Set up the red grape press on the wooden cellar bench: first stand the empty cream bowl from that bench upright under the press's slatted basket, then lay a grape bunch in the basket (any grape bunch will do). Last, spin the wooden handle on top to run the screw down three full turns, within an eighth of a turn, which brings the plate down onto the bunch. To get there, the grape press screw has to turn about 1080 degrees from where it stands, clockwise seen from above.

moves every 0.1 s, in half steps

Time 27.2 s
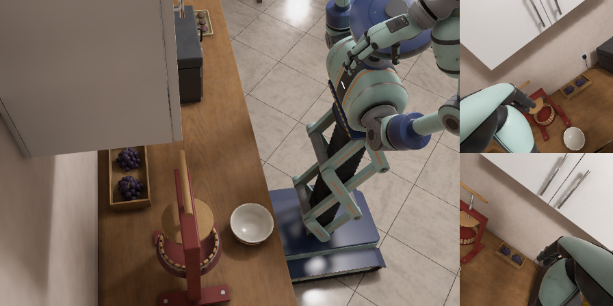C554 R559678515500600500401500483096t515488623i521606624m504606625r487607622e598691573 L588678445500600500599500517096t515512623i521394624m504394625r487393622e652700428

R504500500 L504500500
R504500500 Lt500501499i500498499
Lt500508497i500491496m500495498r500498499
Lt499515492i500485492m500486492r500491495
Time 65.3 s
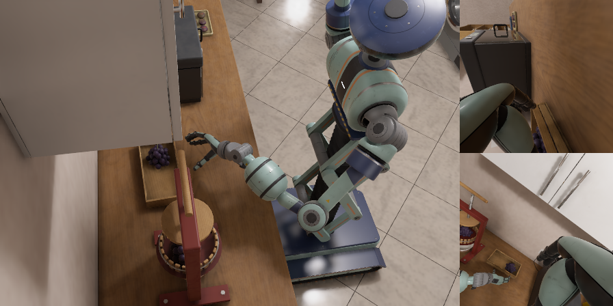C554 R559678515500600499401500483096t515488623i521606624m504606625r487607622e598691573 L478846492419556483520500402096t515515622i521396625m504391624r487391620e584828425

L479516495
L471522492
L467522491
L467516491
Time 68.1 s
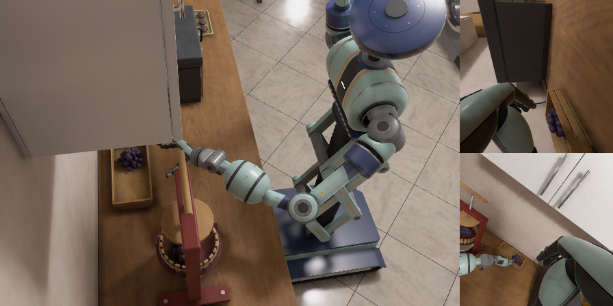C554 R559678515500600499401500483096t515488623i521606624m504606625r487607622e598690573 L456832476418555484528514405096t515515622i521396625m504391624r487391620e574812422

L551418448523476504500
L551416448521476505500
L553416448521476505500
L553416450521478505500
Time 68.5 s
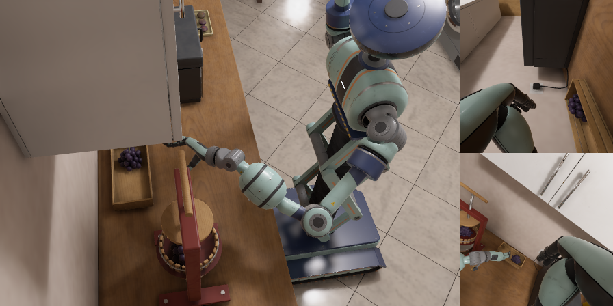C554 R559678515500600499401500483096t515488623i521606624m504606625r487607622e598690573 L467814464419555478544530415096t515515622i521396625m504391624r487391620e584816414

L553418450519478505500
L553418450519476504500
L553418450520476503500
L555416447521478505500
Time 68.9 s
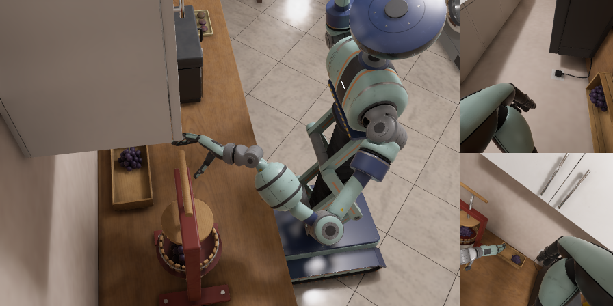C554 R559678515500600499401500483096t515488623i521606624m504606625r487607622e598690573 L478797453422556473556543429096t515515622i521396625m504391624r487391620e590816408

L555416447521478505500
L552418446521476505500
L550418447521476505500
L549416445519476505500
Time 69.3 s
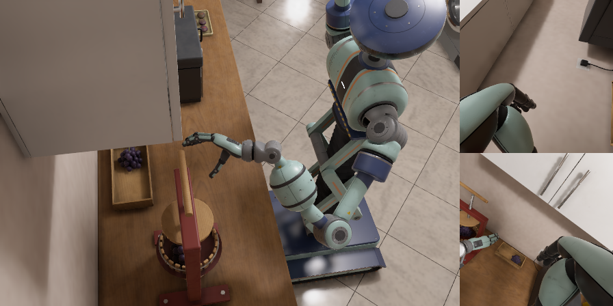C554 R559678515500600499401500483096t515488623i521606624m504606625r487607622e598690573 L489780442424558469564556447096t515515622i521396625m504391624r487391620e594813404

L547416444519476505500
L544416440521476505500
L543416439523474504500
L538416436523474504500
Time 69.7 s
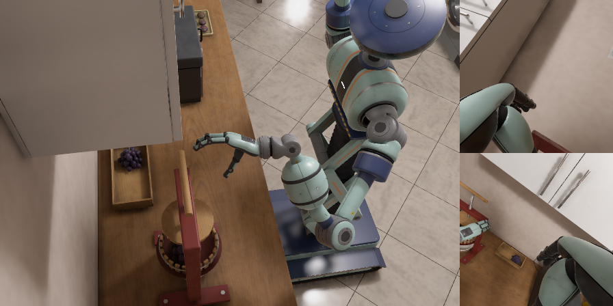C554 R559678515500600499401500483096t515488623i521606624m504606625r487607622e598690573 L498762429428560465569565469096t515515622i521396625m504391624r487391620e594807401

L533416434523474504500
L527418430524474506500e476456499
L522420428524472506500
L513420422524472506500
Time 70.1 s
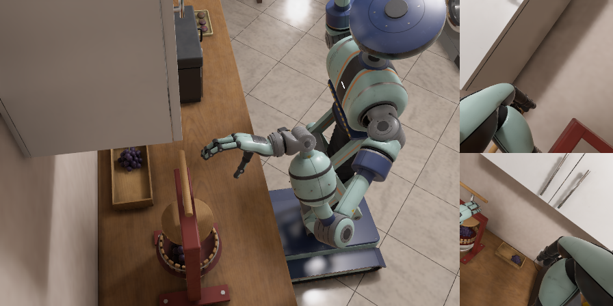C554 R559678515500600499401500483096t515488623i521606624m504606625r487607622e598691573 L504745414433564463570571495096t515515622i521396625m504391624r487391620e590797399

L504422421524472506500
L493428419524472506500
L483434421522472507500
L478444427519476505500
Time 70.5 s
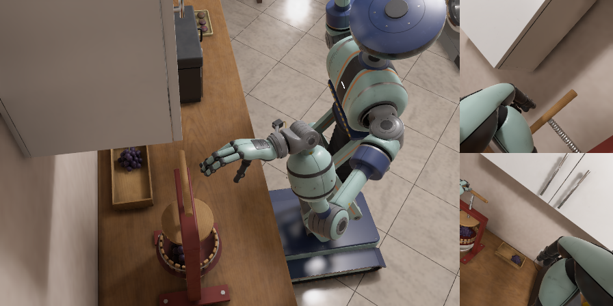C554 R559678515500600500401500483096t515488623i521606624m504606625r487607622e598690573 L503730397438568462566572522096t515515622i521395625m504391624r487391620e584786401

L478454438517480504500
L482466453512484504500
L489478470508490503500
L495490487503494503500
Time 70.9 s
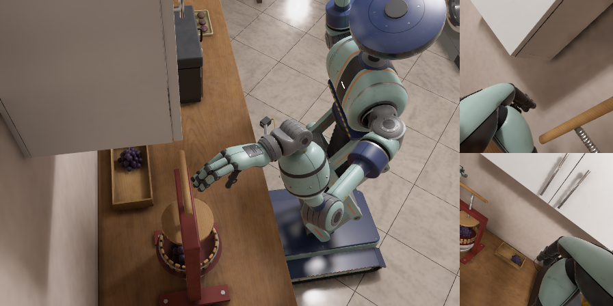C554 R559678515500600499401500483096t515488623i521606624m504606625r487607622e598690573 L499723386441571462561570537096t515515622i521395625m504391624r487391620e580778403

hold
hold
hold
L495500493
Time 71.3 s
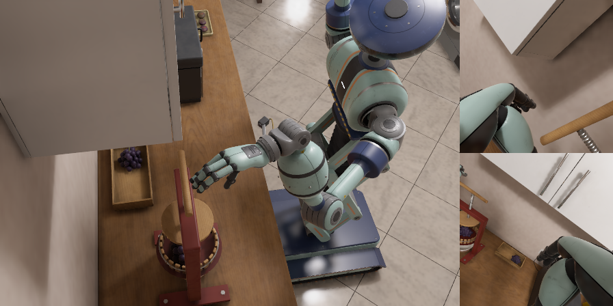C554 R559678515500600499401500483096t515488623i521606624m504606625r487607622e598690573 L498723386441571462560571538096t515515622i521395625m504391624r487391620e579778404

L485502482
L470504466500502500500
L459506456
L452506452501502502500
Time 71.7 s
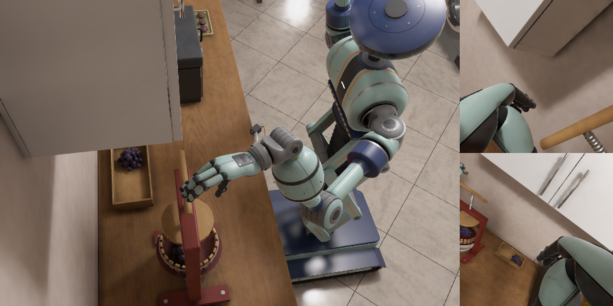C554 R559678515500600499401500483096t515488623i521606624m504606625r487607622e598690573 L492724379441571462560570537096t515515622i521395624m504391624r487391620e578777404

L451504457
L452500463
L451498472
L441500486
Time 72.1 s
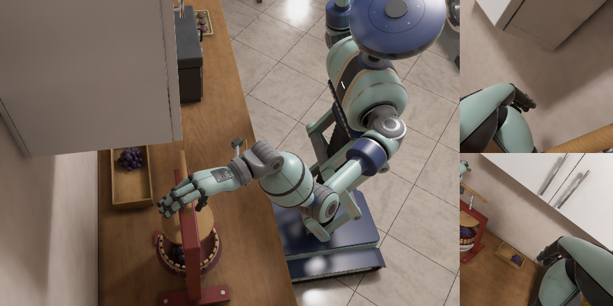C554 R559678515500600500401500483096t515488623i521606624m504606625r487607622e598690573 L481725370440571463560570537096t515515622i521395624m504391624r487391620e575773408

L430502497
L422504519
L420506543
L434506573t501499500
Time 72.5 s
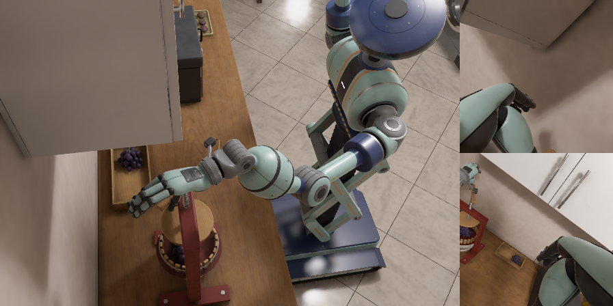C554 R559678514500600500401500483096t515488623i521606624m504606625r487607622e598690573 L464726373440571463561570537096t515515621i521395624m504391624r487391620e568764417

L456506592
L487508601
L515508601
L547508589e494544507
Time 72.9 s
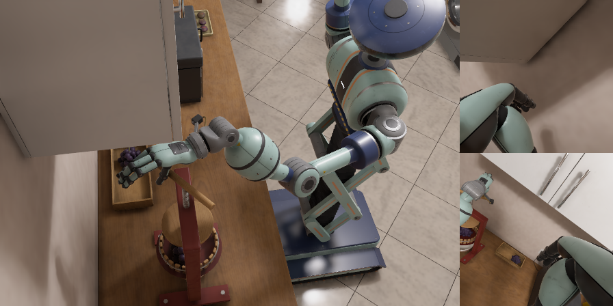C554 R559678515500600499401500483096t515488623i521606624m504606625r487607622e598690573 L458728392440571462560571537096t515514622i521395624m504391624r487391620e562769424

L573508573
L594510543t500501500
L604508514
L603508478
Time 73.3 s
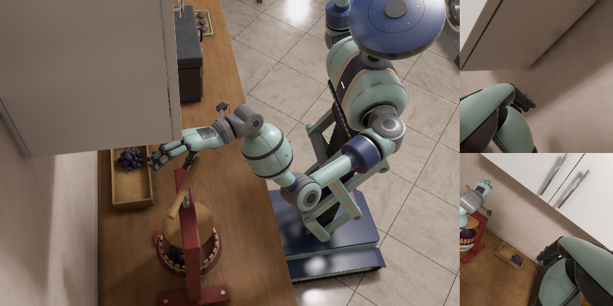C554 R559678515500600499401500483096t515488623i521606624m504606625r487607622e599691573 L475730403439570462559572537096t516514622i521395624m504391624r487391620e567780418

L592508450
L569506422
L545506406
L511506400t499500500
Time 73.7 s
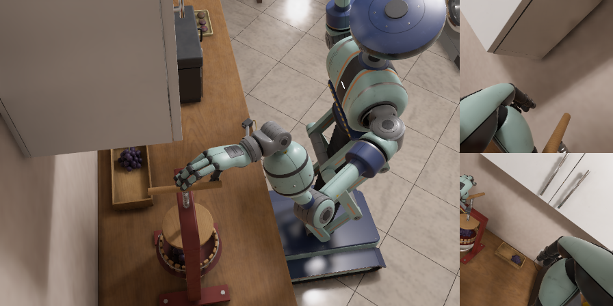C554 R559678515500600499401500483096t515488623i521606624m504606625r487607622e598691573 L489732389440570462560571537096t516515622i521395624m504391624r487391620e576785407

L480508403
L450506419
L428504440t499500500
L412504472
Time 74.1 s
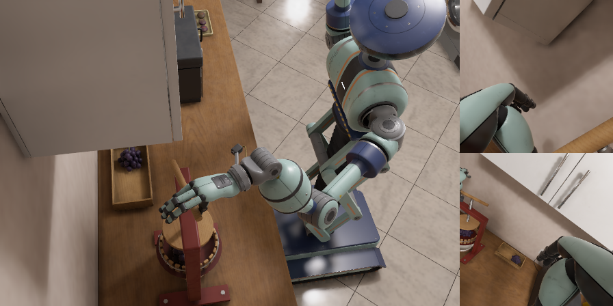C554 R559678514500600500401500483096t515488623i521606624m504606625r487607622e598691573 L480734371440571463560570537096t515515622i521395624m504391624r487391620e576781407

L406504502
L411504536t499499500
L424504565
L450506588
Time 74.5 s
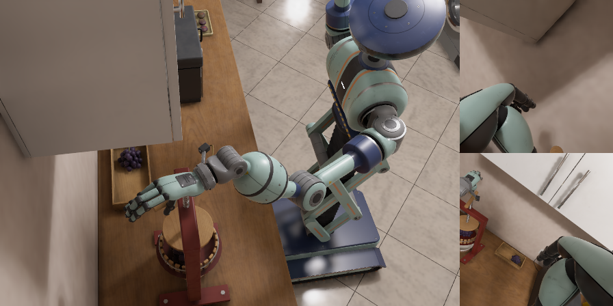C554 R559678515500600500401500483096t515488623i521606624m504606625r487607622e599691573 L461736375440571463561570537096t514515621i521395624m504391624r487391620e566773418

L477506601t501500501
L510508603e482528532
L539508596t502500501e494538513
L569508574t502500500e504548500
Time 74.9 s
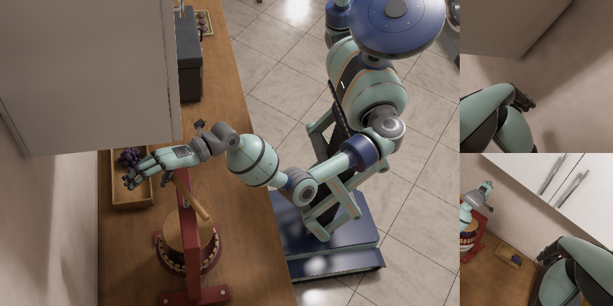C554 R559678515500600499401500483096t515488623i521606624m504606625r487607622e598690573 L460737396440570462560571537096t514514622i521394624m504391624r487391620e564779422

L590508551e513548489
L600506520
L600508494
L587506471t499501499
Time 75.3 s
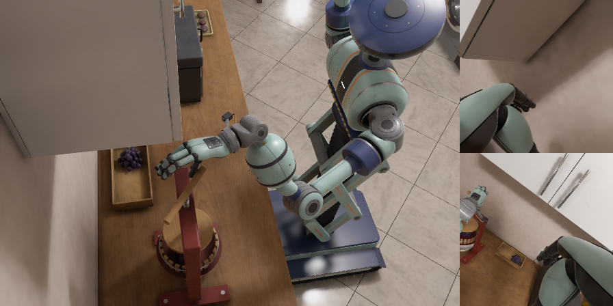C554 R559678515500600499401500483096t515488623i521606624m504606625r487607622e598691573 L479739403439570462559572537096t516514622i521394624m504391624r487391620e570790416

L569506461
L546504463
L527502475
L515498488
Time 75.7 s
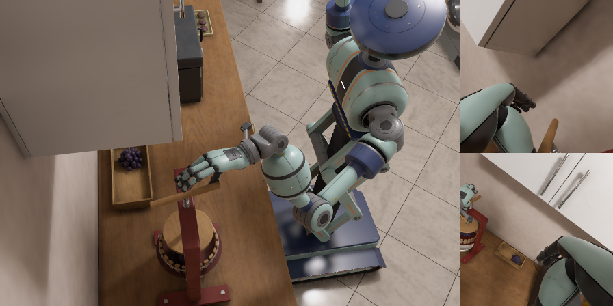C554 R559678514500600500401500483096t515488623i521606624m504606625r487607622e598691573 L489740396440570462560571537096t515515621i521394624m504391624r487391620e576793409

hold
hold
hold
hold
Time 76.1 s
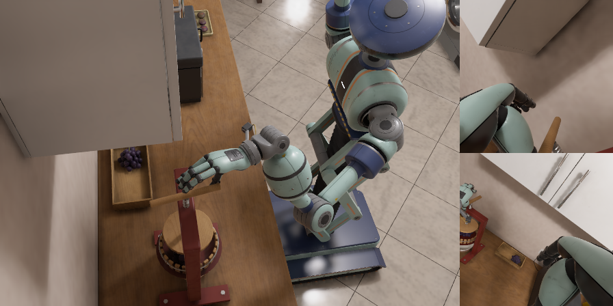C554 R559678515500600499401500483096t515488623i521606624m504606625r487607622e598691573 L489740395440570462560571537096t515515621i521394624m504391624r487391620e576793409

hold
L508496486
L511496468
L509500439
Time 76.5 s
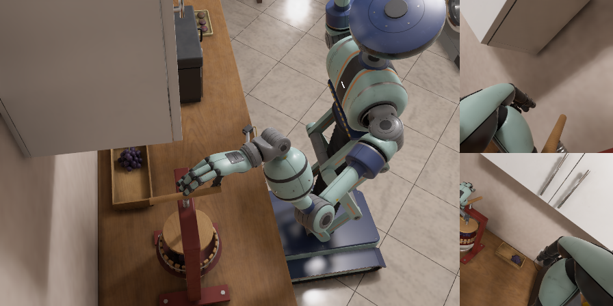C554 R559678515500600499401500483096t515488623i521606624m504606625r487607622e598691573 L490740392440570462560571537096t515515621i521394624m504391624r487391620e577793408

L499502419
L479504412t500499501
L454506419
L430506441
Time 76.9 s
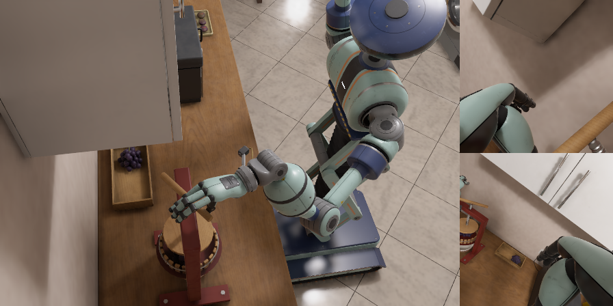C554 R559678514500600500401500483096t515488623i521606624m504606625r487607622e598691573 L485741374440571463560571537096t516516622i521394624m504391624r487391620e579790405

L412506467
L408504499
L410504528t499499500
L424504559
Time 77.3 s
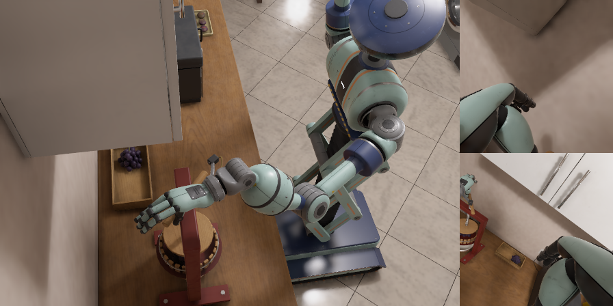C554 R559678515500600500401500483096t515488623i521606624m504606625r487607622e598691573 L466743371440571463561570537096t515515622i521394624m504391624r487391620e570782413

L443504582t500499500
L471504597
L498504601501500502500
L530506596t501501500e490532523
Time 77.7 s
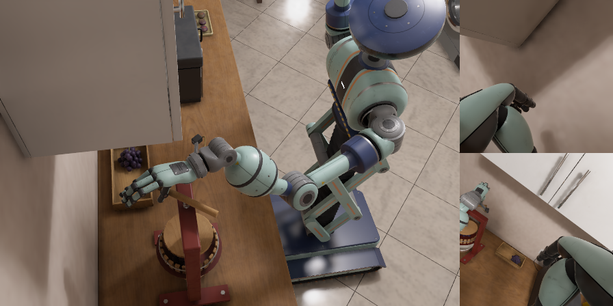C554 R559678515500600499401500483096t515488623i521606624m504606625r487607622e598691573 L457745390440571463560571537096t514513622i521394624m504391624r487391620e564784422

L556508584t502501500
L580506557
L594506533
L601502502
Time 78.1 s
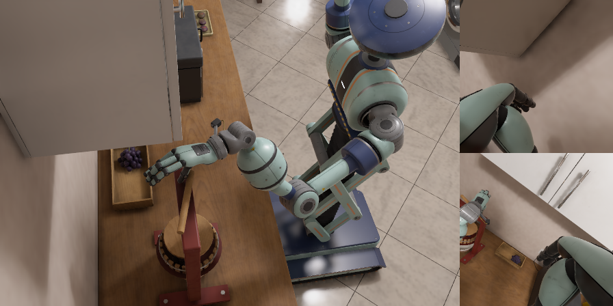C554 R559678515500600499401500483096t515488623i521606624m504606625r487607622e598690573 L471746404439570462559571537096t516514622i521393624m504391624r487391620e568794420

L599500473t499501500
L584500444
L567500423
L539498412
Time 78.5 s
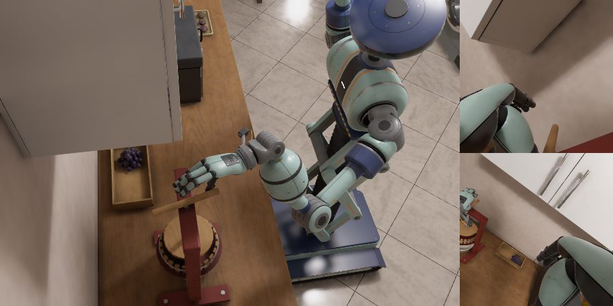C554 R559678515500600499401500483096t515488623i521606624m504606625r487607622e598690573 L488747394439570463560571537096t516515622i521393624m504391624r487391620e577799410

L515496411t499500499
L492498422
L478498436
L469498452
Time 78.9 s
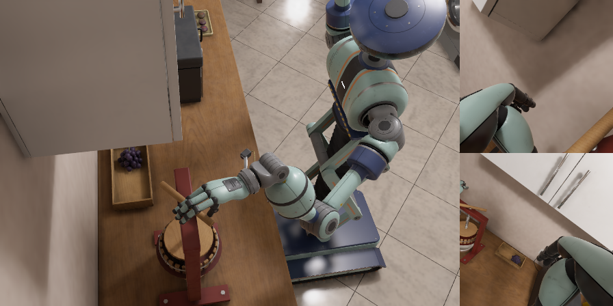C554 R559678515500600499401500483096t515488623i521606624m504606625r487607622e598690573 L488747377440571463560571537096t515515621i521393624m504391624r487391620e581796406

L469498465t499499500
L472498477
L475498484
L483496489
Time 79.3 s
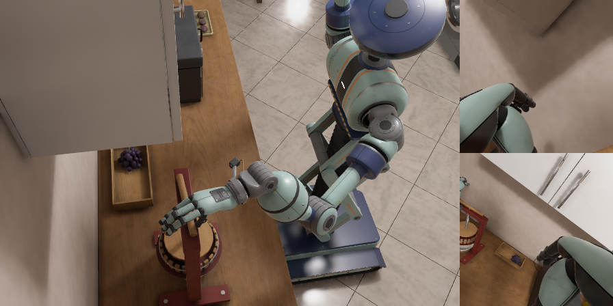C554 R559678515500600499401500483096t515488623i521606624m504606625r487607622e598690573 L481747371440571463560571537096t514515621i521393624m504391624r487391620e578793407

L490498495t500499501
hold
L499500498
Lt501496502
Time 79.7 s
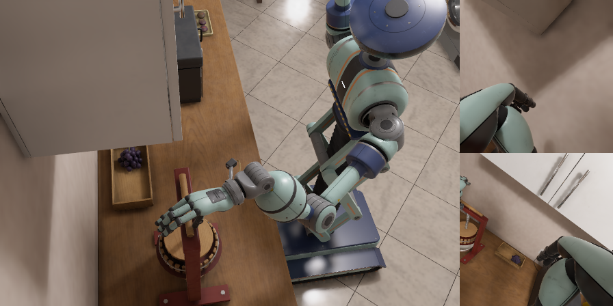C554 R559678515500600499401500483096t515488623i521606624m504606625r487607622e598690573 L479746370440571463560571537096t514517621i521393624m504391624r487391620e577792408

hold
Lt501495502
hold
L504500500t502496501
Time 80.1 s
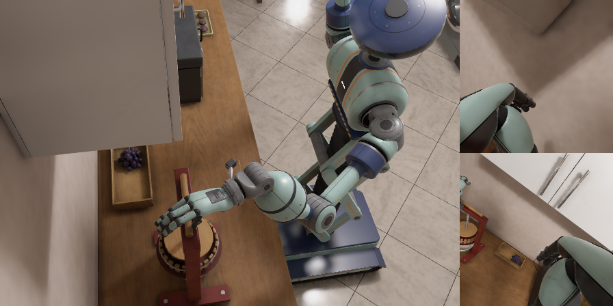C554 R559678515500600499401500483096t515488623i521606624m504606625r487607622e598690573 L479746370440571463560571537096t514516622i521393624m504391624r487391620e577791408

L510500505t502496501
L518496508t502495501
L534490515
L550484519t501498500
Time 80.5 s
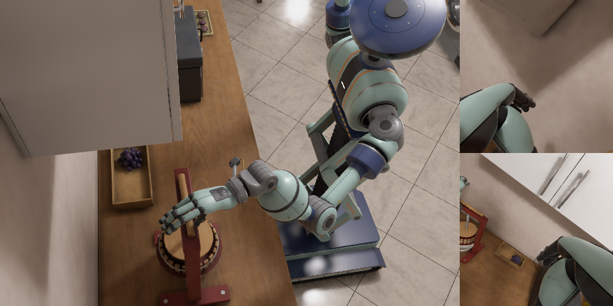C554 R559678515500600500401500483096t515488623i521606624m504606625r487607622e598690573 L482746372440571463560571537096t516511623i521393624m504391624r487391620e579793407

L570474520t499502499e514500486
L583466522t499504499
L595460519
L594458517
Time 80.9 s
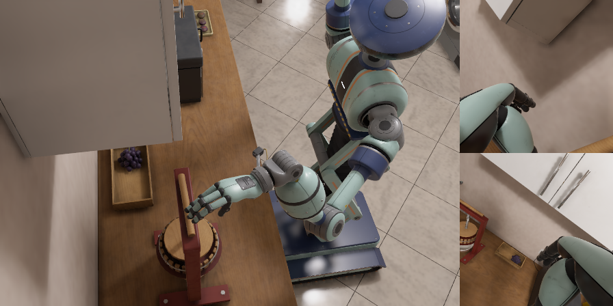C554 R559678515500600499401500483096t515488623i521606624m504606625r487607622e598691573 L499739377439570462559571537096t515515622i521393624m504391624r487391620e585793402

L587460514
L571468513
L553478510
L534486504
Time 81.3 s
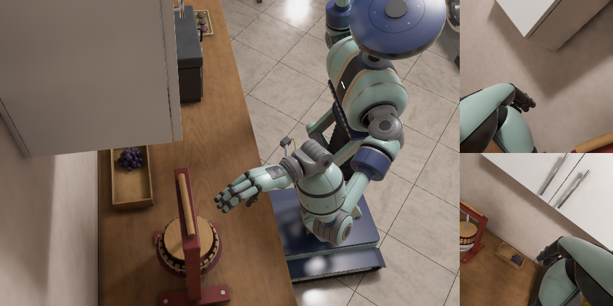C554 R559678515500600499401500483096t515488623i521606624m504606625r487607622e598691573 L513732380439570463559571537096t515515622i521393624m504391624r487391620e589791398

L515492501
hold
L503498501
hold
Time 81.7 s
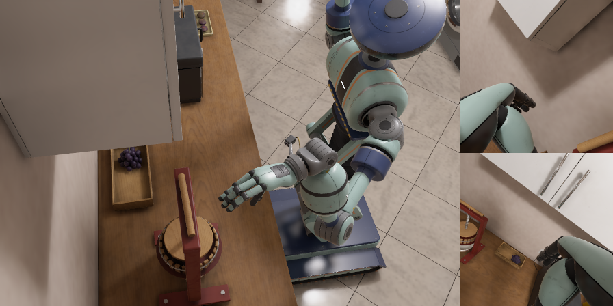C554 R559678515500600500401500483096t515488623i521606624m504606625r487607622e598691573 L515732380439570463560571537096t515515622i521393624m504391624r487391620e589790398

hold
hold
hold
hold
